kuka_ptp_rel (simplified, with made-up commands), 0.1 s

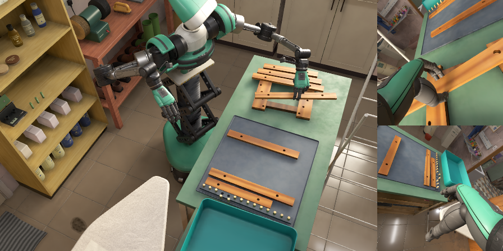R joints 106 110 -67 130 -85 82 -158, 344 -395 273, 0 0 -100, 100 0 0, 96, tips 15 -12 123, 21 106 124, 4 106 125, -12 107 122, -28 104 102. L joints 53 53 -37 88 80 -70 -26, 568 275 74, 1 -1 -100, -71 71 -1, 35, tips 15 -22 124, 24 -72 125, 6 -72 125, -10 -42 56, -22 -41 51. Torso joints 264. Base. Camera 1250 -960 1449, -51 38 -77, 65 76 -6

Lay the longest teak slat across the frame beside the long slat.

R: PTP_REL {A1 0.03, A2 0.01, A3 0.05, A4 0.08, A5 0.01, A6 0.05, A7 0.06}
L: PTP_REL {A1 -0.06, A2 0.07, A3 0.04, A4 0.04, A5 0.06, A6 0.02, A7 -0.03}
L: GRIP(19.9)
SET_base({forward -1.6, left 2.3, turn_left 0.21})
